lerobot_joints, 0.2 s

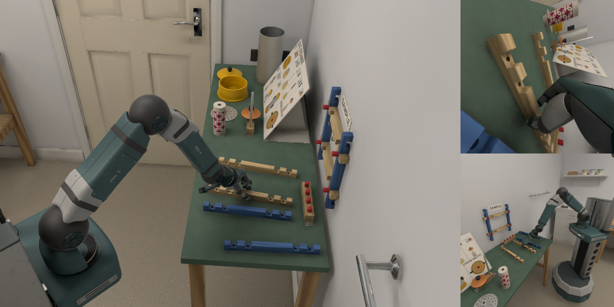R joints 3 45 109 -22 -47, 664 -50 19, 29 -46 -84, 84 54 0, 8, tips 15 30 124, 16 61 125, 6 45 63. Torso joints 607. Base. Camera -111 -741 1095, 53 54 -65, 73 -69 2
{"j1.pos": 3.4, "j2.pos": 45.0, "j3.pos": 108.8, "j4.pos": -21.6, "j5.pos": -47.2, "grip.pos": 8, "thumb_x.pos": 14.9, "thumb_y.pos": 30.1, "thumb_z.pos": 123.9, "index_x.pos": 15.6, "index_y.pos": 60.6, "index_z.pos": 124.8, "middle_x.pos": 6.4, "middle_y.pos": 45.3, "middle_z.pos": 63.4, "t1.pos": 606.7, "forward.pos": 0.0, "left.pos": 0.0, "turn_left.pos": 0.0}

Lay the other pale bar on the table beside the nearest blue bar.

{"j1.pos": 3.4, "j2.pos": 44.8, "j3.pos": 108.9, "j4.pos": -21.4, "j5.pos": -47.1, "grip.pos": 0, "thumb_x.pos": 16.1, "thumb_y.pos": 37.5, "thumb_z.pos": 122.2, "index_x.pos": 16.6, "index_y.pos": 55.6, "index_z.pos": 123.8, "middle_x.pos": 6.4, "middle_y.pos": 44.7, "middle_z.pos": 63.6, "t1.pos": 606.7, "forward.pos": 0.2, "left.pos": 0.0, "turn_left.pos": 0.0}
